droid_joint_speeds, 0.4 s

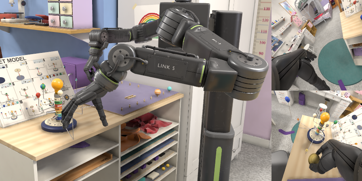R joints 61 55 -72 117 77 -72 32, 417 -142 173, -43 2 -90, 77 52 -36, 15, tips 13 20 104, 13 56 105, 6 38 52, -8 34 48, -18 34 44. L joints 115 134 -113 134 66 -62 14, 287 471 216, 0 0 -100, -99 -17 0, 81, tips 13 10 103, 18 -89 104, 3 -90 105, -11 -90 102, -24 -88 86. Torso joints 809. Base. Camera 57 1223 525, 13 -95 -27, -99 -14 2

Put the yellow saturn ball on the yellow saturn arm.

[0.19, -0.05, -0.19, 0.01, -0.01, 0.07, 0.23, 1.00, 0.000, 0.000, 0.000, 0.000, 0.000, 0.000, 0.000, 0.000, 0.000, 0.000, 0.000, 0.000, -0.001, 0.002, -0.002, 0.00, 0.00, 0.00, 0.00, 0.00, 0.00, 0.00, 0.00, 0.000, 0.000, 0.000, 0.000, 0.000, 0.000, 0.000, 0.000, 0.000, 0.000, 0.000, 0.000, 0.000, 0.000, 0.000, 0.001, 0.000, 0.000, 0.000]
